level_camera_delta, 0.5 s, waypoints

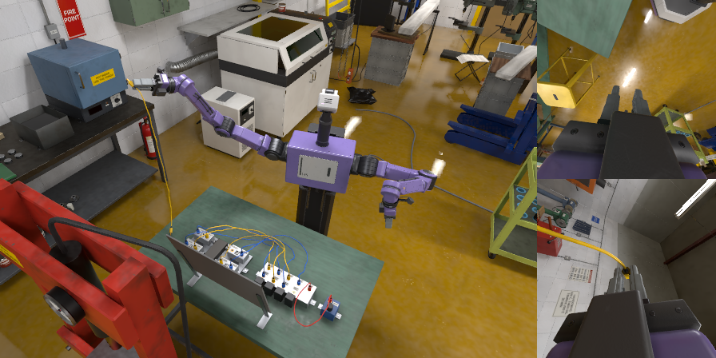R -520 607 1303, -79 -26 -56, 51 -78 -36, 15. L 595 1193 1116, 17 98 -4, 23 0 97, 26. Base. Camera 2244, 1 64 77, 100 -2 0

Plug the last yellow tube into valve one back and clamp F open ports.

R501498504500500500485 L501499503500500500500 B500500499
